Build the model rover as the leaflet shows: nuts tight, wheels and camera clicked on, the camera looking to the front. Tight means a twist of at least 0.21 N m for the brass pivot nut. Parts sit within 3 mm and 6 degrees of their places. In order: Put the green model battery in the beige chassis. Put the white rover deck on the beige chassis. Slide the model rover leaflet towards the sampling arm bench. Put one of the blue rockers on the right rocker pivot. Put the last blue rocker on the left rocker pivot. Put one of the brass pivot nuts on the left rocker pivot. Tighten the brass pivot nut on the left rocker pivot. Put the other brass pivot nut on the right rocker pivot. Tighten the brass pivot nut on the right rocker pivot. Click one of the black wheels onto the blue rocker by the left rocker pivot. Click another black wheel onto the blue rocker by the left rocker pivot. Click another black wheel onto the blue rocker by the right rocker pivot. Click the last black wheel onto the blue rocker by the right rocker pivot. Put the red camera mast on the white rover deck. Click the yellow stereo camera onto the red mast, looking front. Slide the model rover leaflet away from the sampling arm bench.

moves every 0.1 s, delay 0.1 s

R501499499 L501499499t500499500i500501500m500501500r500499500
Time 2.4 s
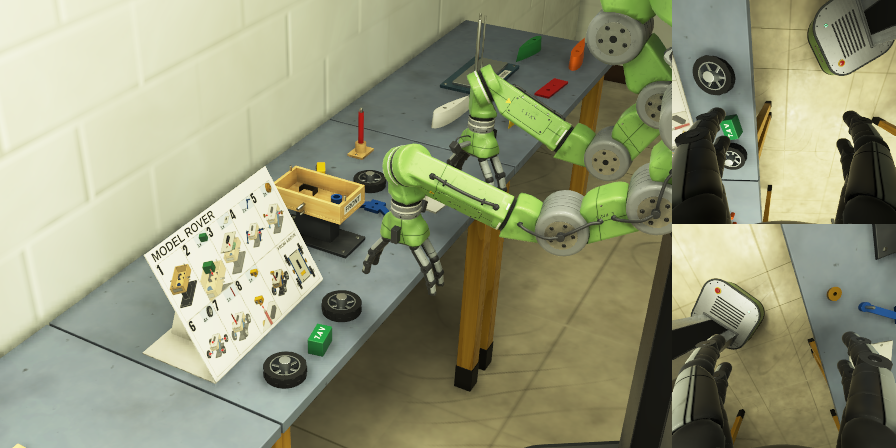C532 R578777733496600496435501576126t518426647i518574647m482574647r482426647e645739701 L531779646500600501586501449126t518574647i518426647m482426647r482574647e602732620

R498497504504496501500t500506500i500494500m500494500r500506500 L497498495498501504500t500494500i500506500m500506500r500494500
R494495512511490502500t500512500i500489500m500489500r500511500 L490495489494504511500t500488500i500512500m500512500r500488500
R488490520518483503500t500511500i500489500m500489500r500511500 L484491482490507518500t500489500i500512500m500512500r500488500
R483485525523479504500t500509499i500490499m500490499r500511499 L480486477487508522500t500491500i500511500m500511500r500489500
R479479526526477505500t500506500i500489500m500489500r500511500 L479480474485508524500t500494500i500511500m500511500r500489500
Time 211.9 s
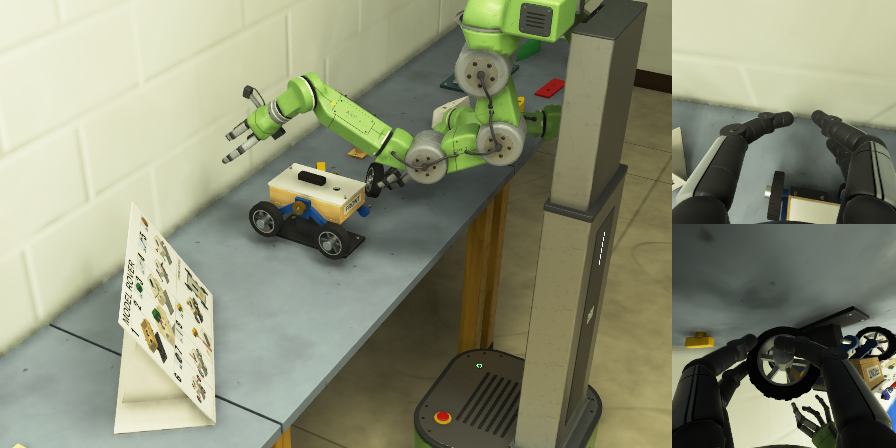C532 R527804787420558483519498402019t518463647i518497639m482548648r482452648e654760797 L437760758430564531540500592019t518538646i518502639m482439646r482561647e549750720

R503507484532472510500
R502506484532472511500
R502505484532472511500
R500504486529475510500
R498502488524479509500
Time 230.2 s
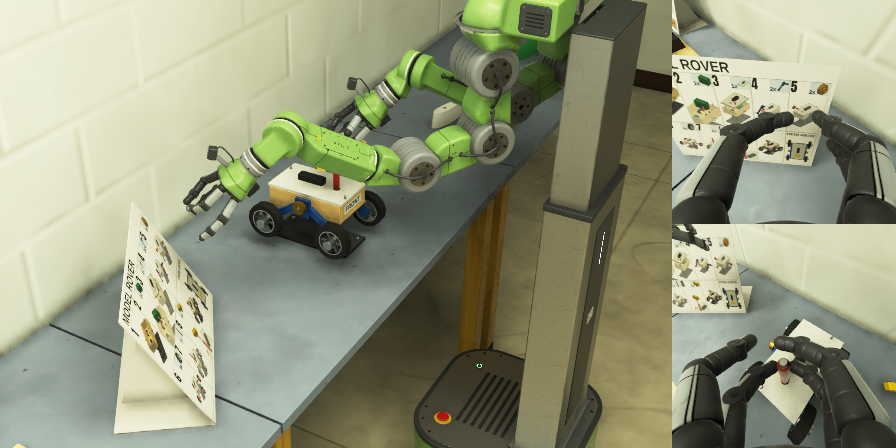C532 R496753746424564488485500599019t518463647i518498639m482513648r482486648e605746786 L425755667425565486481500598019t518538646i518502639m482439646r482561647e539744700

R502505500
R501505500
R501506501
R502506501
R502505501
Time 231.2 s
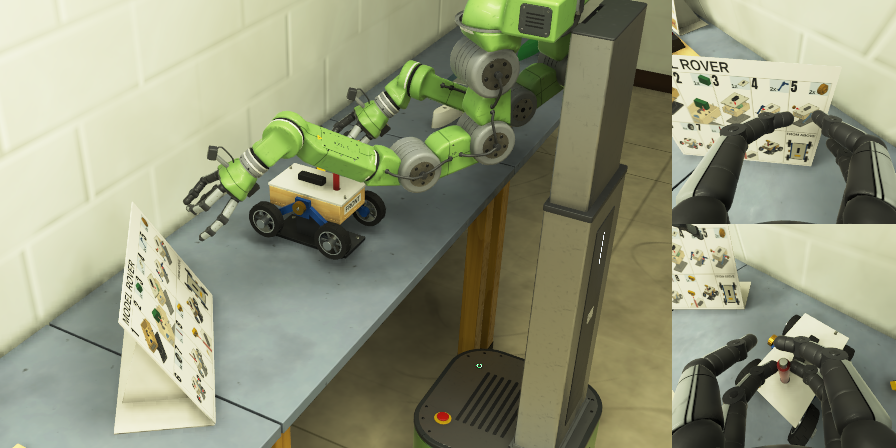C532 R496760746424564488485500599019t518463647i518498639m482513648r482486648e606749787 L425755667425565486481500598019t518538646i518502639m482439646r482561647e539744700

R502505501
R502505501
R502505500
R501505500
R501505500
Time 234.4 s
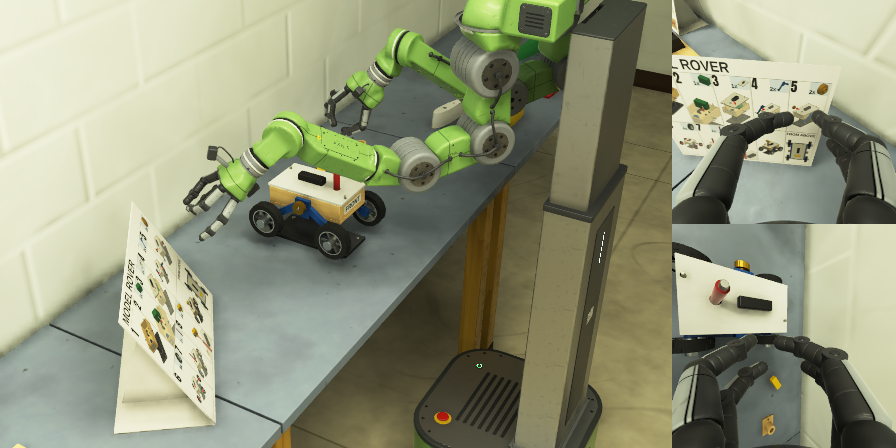C532 R497753772437577505427439531019t518463647i518498639m482528647r482472647e601743789 L425755667425565486481500598019t518538646i518502639m482439646r482561647e539744700

R496506532532470489500
R496508531531470487500
R496510531529469487500
R496513530528469486500
R496515529527469485500
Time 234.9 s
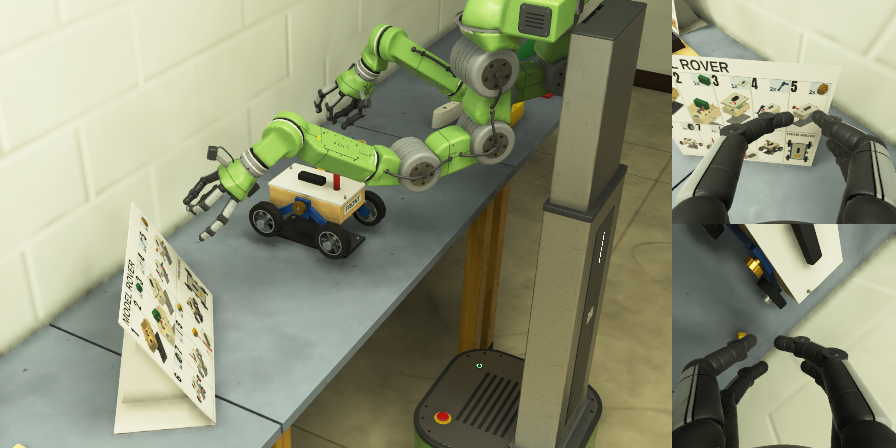C532 R494758789448583518420459456019t518463647i518498639m482528647r482472647e595741791 L425755667425565486481500598019t518538646i518502639m482439646r482561647e539744700

R496516528527468484500
R496518527525467483500
R497519526524467482500
R497520525523467481500
R497521524522467480500
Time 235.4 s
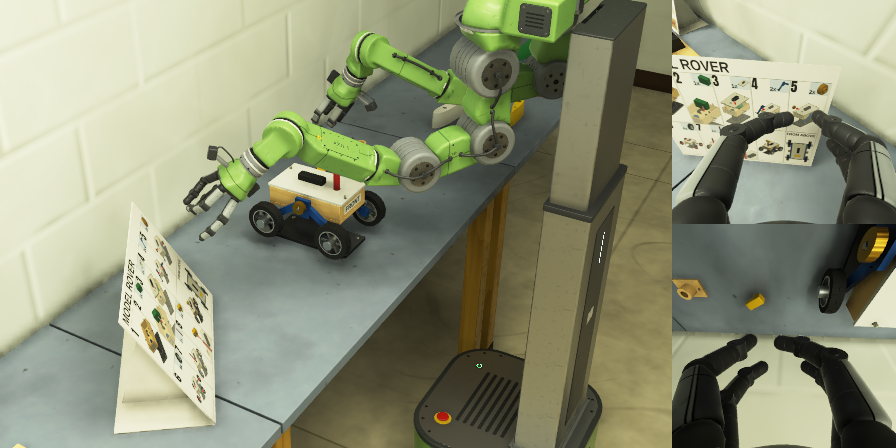C532 R492768803460587530457511411019t518463647i518498639m482528647r482472647e589742793 L425755667425565486481500598019t518538646i518502639m482439646r482561647e539744700

R497522523521467479500
R497523523520467478500
R497523523518467477500
R497523523517467476500
R497523522516467476500
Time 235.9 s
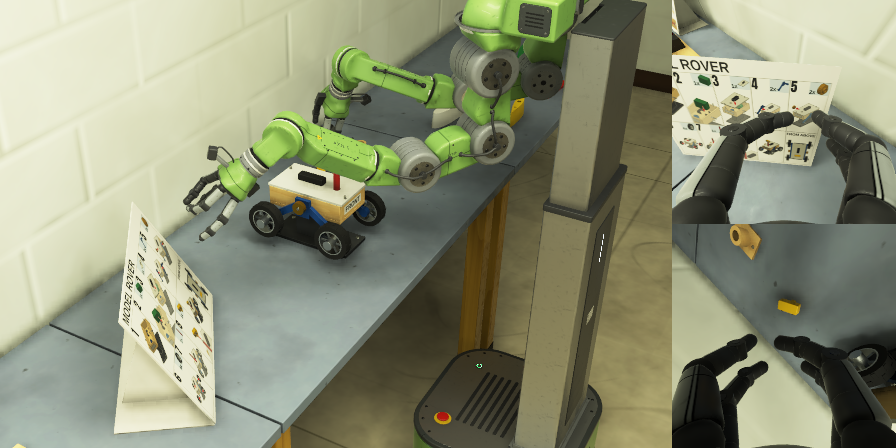C532 R490780816474588541524547415019t518463647i518498639m482528647r482472647e582744794 L425755667425565486481500598019t518538646i518502639m482439646r482561647e540744700

R497524522515467475500
R498524522513467474500e483504504 Le499499500
R498524522512467473500
R497525521510467472500
R497524520509468472500
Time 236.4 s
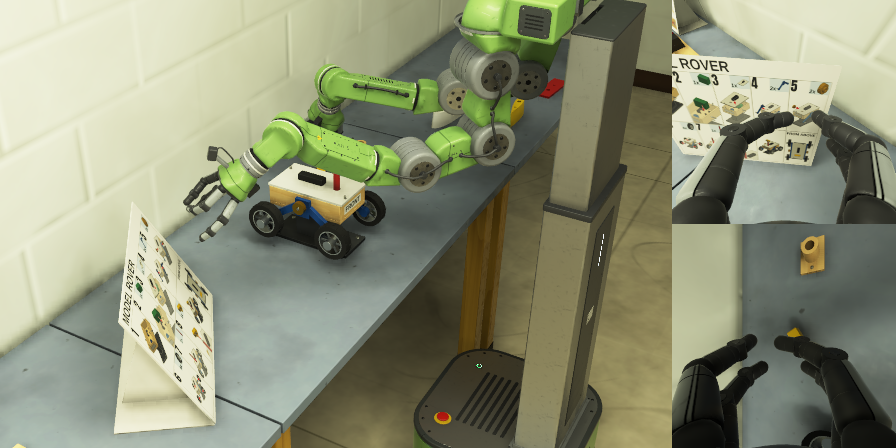C532 R488793828489585551585535460019t518463647i518498639m482528647r482472647e573745796 L425756667425565486481500598019t518538646i518502639m482439646r482561647e540744700

R498523516507472475500
R499521511506476479500
R500518505504484486500
R501515501502492493500
R501508500
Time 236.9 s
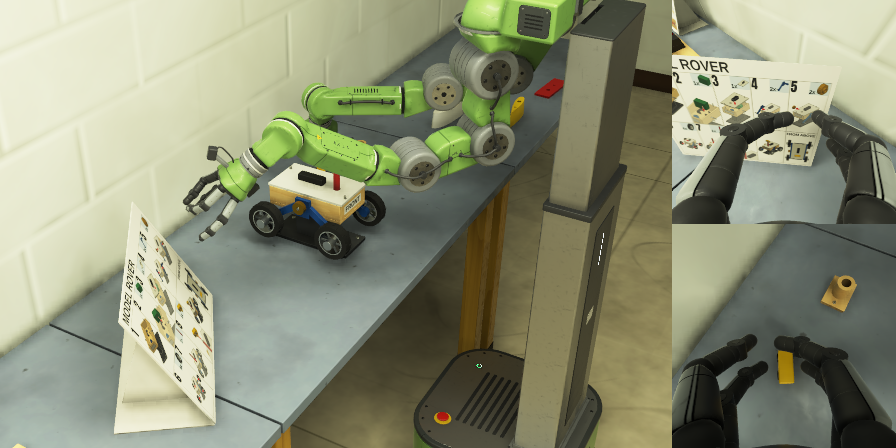C532 R487804834499582557600501500019t518463647i518498639m482528647r482472647e565742798 L425755667425565486481500598019t518538646i518502639m482439646r482561647e540744700

R502502500
hold
hold
R502508501
R502516501
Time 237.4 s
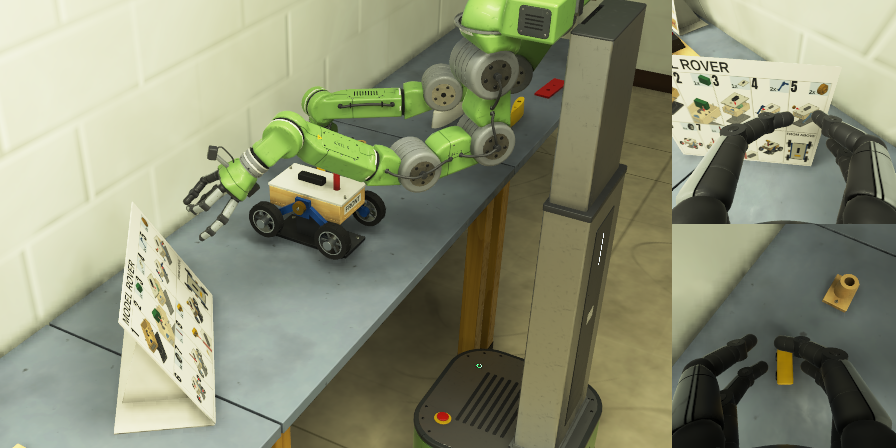C532 R487806834499582557600500502019t518463647i518498639m482528647r482472647e564743798 L425755667425565486481500598019t518538646i518502639m482439646r482561647e540744700

R502519500
R501516500
R502514500
R501509500
R502504500
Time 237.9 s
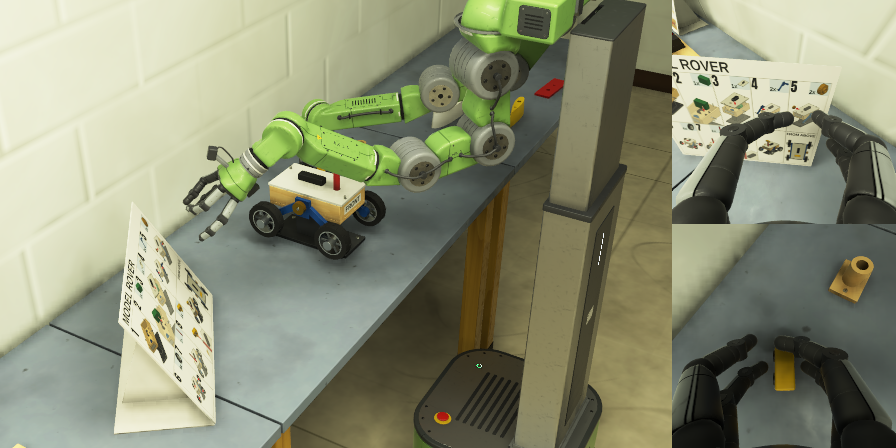C532 R487815834499582558600500501019t518463647i518498639m482528647r482472647e563743798 L425755667425565486481500598019t518538646i518502639m482439646r482561647e540744700

hold
hold
Rm500492500r500508500
Rm500490501r500510501
Rm500490501r500510501
Rm500489500r500511500
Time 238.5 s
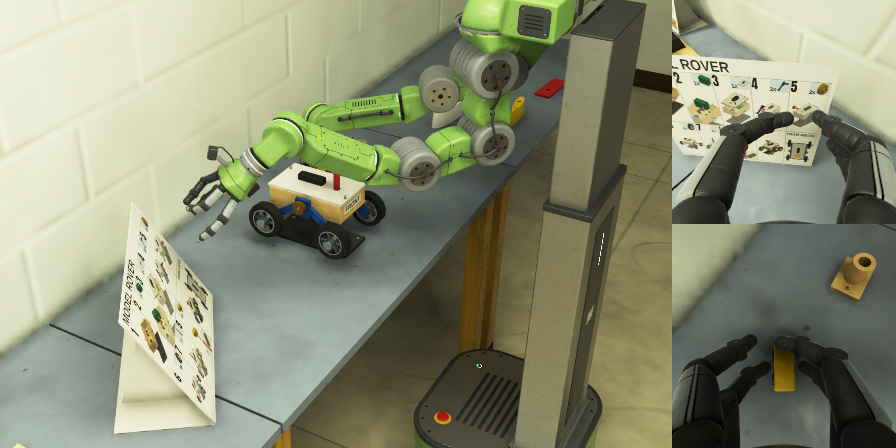C532 R487815834499582557600500502019t518463647i518498639m482523647r482478647e563744798 L425755667425565486481500598019t518538646i518502639m482439646r482561647e540744700

Rm500490499r500510499
Rm500486497r500514497
Rm500486496r500514496
Rm500486496
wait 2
R502489500499502501500
R502478497498505504500
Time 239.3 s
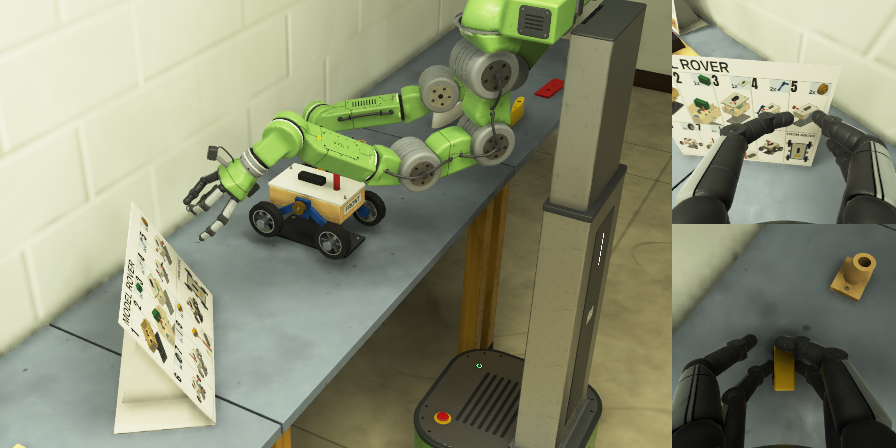C532 R487815834499582557600500502019t518463647i518498639m482518649r482482649e563744798 L425755667425565486481500598019t518538646i518502639m482439646r482561647e540744700

R502469489494515512500
R504467480490525519500
R505468474487531522500
R505472470486534522500
R505474469485535520500
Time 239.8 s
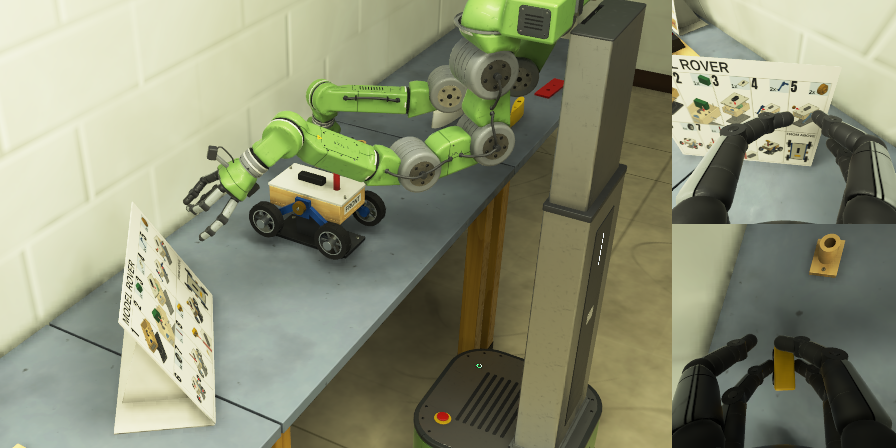C532 R488802826495588547593522470019t518463647i518498639m482518649r482482649e569743797 L425755667425565486481500598019t518538646i518502639m482439646r482561647e540744700

R505476468485535518500
R504476468485535516500
R505476468484536514500
R505476469483536513500
R505476468482536512500
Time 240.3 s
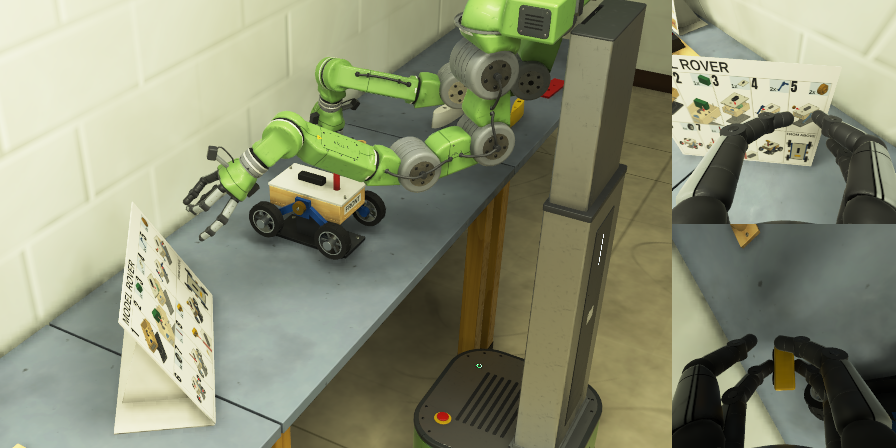C532 R490789809488595528547531417019t518463647i518498639m482518649r482482649e574739795 L425755667425565486481500598019t518538646i518502639m482439646r482561647e540744700

R505476468482537510500
R505476468481538508500
R505476467480538506500
R505475467480538505500
R505475467480538503500
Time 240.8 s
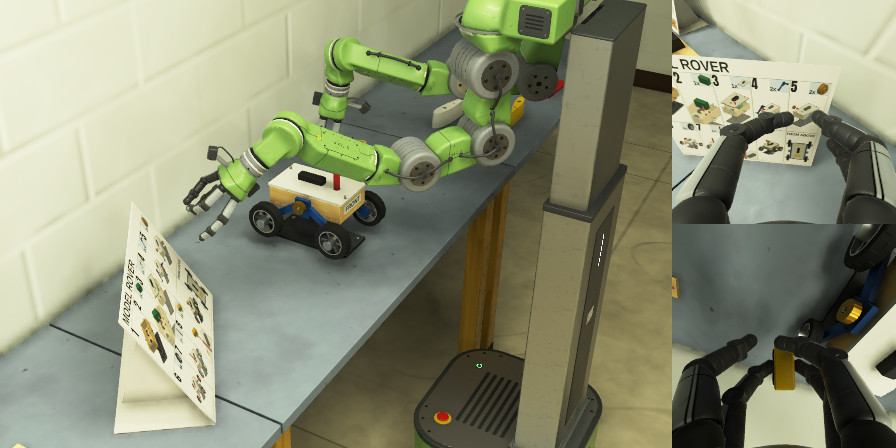C532 R492776790482598505474500403019t518463647i518498639m482518649r482482649e579731793 L425755667425565486481500598019t518538646i518502639m482439646r482561647e540744700

R505475467480537502500e505487497
R505476468479537500500e503490498
R505476468478538498500e502493498
R505476467478537496500e502495497
R505476467478536495500e502498497
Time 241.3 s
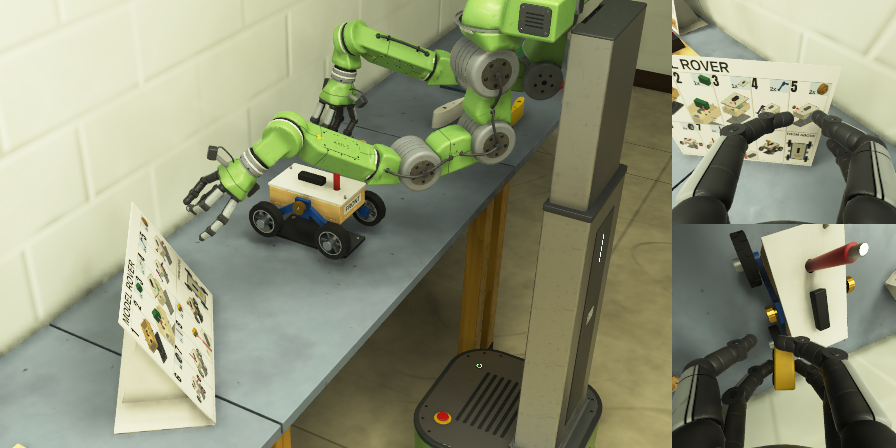C532 R493764772476596483420471447019t518463647i518498639m482518649r482482649e582726792 L425755667425565486481500598019t518538646i518502639m482439646r482561647e540744700

R505476468478535493500e500501497 Le499500500
R505476468477535491500e499503497 Le499498500
R505476467477535490500e500501496
R505478468477533489500
R505481471479529489500
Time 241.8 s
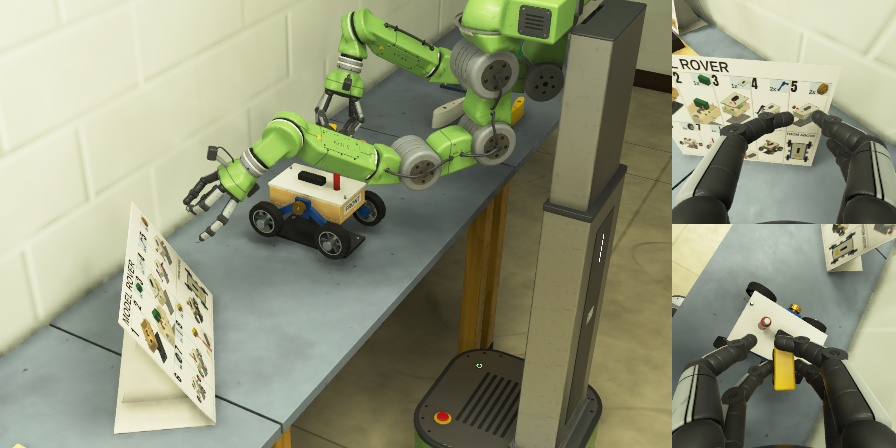C532 R495752756473590465404475509019t518463647i518498639m482518649r482482649e582727790 L425755667425565486481500598019t518538646i518502639m482439646r482561647e540743700

R505486475482524490500
R504497483487517492500
R503507492491511494500
R502507497495506497500
R501503500
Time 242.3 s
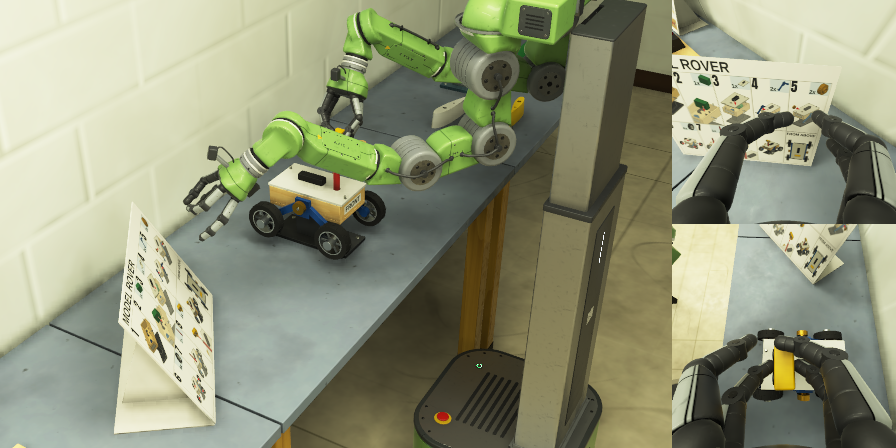C532 R496748744471582452413498550019t518463647i518498639m482518649r482482649e585726789 L425755667425565486481500598019t518538646i518502639m482439646r482561647e540743700

hold
hold
hold
R502501501
R502504501
R503505501
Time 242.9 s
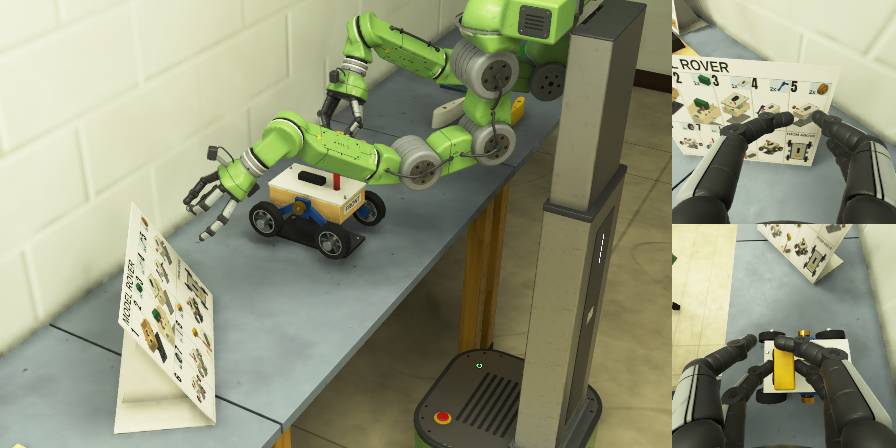C532 R496749744470582451414500551019t518463647i518498639m482518649r482482649e585727789 L425755667425565486481500598019t518538646i518502639m482439646r482561647e540743700

R503505501e500507500 Le499499500
R502506500e500507500
R501506500e499507500 Le499499500
R501505500e499505500 Le499498500
R502505501e499505500 Le500498500
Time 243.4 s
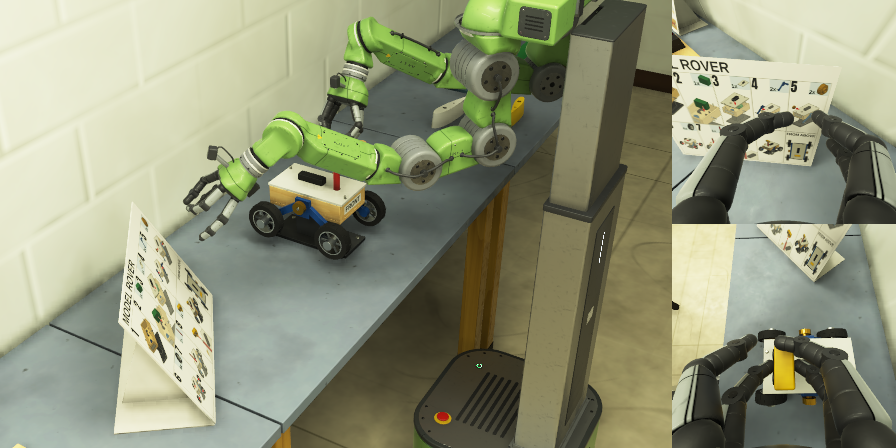C532 R496753744470582451414500551019t518463647i518498639m482518649r482482649e586730789 L425755667425565486481500598019t518538646i518502639m482439646r482561647e540743700

R502505501
R502505501
R502505500
R502506500
R501505500
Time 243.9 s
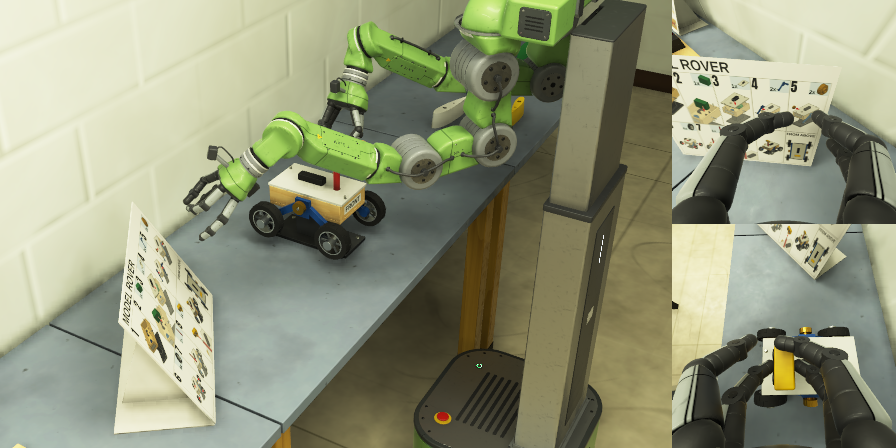C532 R496756744470582451414500551019t518463647i518498639m482518649r482482649e586732789 L425755667425565486481500598019t518538646i518502639m482439646r482561647e540743700

hold
R502503501
hold
hold
Rm500508500r500491500
Rm500512500r500488500
